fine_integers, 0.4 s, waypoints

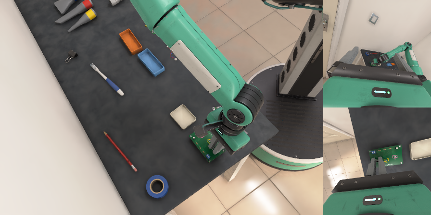R 451 -390 37, 22 -22 -95, -71 -71 0, 9. L 524 8 414, 22 -97 -7, -89 -23 39, 110. Camera 669 -400 758, -40 -21 -89, -20 97 -14
45089,-39029,3658,27610,-11417,4470,922,52415,757,41376,15611,-7978,10450,11000

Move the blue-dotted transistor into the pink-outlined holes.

44956,-39034,5414,27616,-11419,4461,29,52395,762,41387,15599,-7979,10462,11000
